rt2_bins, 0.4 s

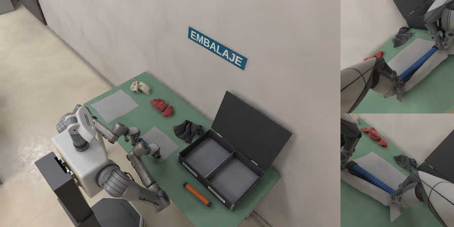R 476 -21 68, 0 1 -100, 100 1 0, 0, tips 18 47 135, 25 54 136, 7 55 136, -11 51 132. L 466 162 68, 0 0 -100, -100 7 0, 0, tips 17 -43 134, 28 -50 134, 7 -53 136, -11 -51 131. Base. Camera -128 -791 1603, 47 47 -75, 73 -69 2

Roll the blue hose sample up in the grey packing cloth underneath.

0 146 128 136 128 128 128 255 128 128 128 128 128 128 128 128 128 128 128 128 146 129 136 128 128 128 255 128 128 128 128 128 128 128 128 128 128 128 128 128 128 128
